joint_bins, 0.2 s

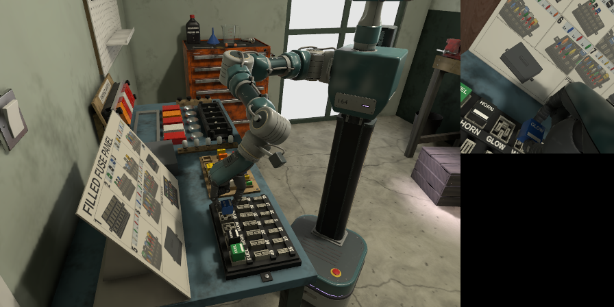R joints 96 24 -103 78 60 -85 98, 677 -106 88, 0 -1 -100, 76 -65 1, 11, tips 15 29 124, 15 65 125, 6 45 62, -10 42 56, -22 42 51. Torso joints 642. Camera 1115 226 556, -70 -51 -51, -59 81 0

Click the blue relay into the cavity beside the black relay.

123 115 129 110 127 131 124 0 128 128 128 128 128 128 128 128 128 128 128 128 128 128 128 128
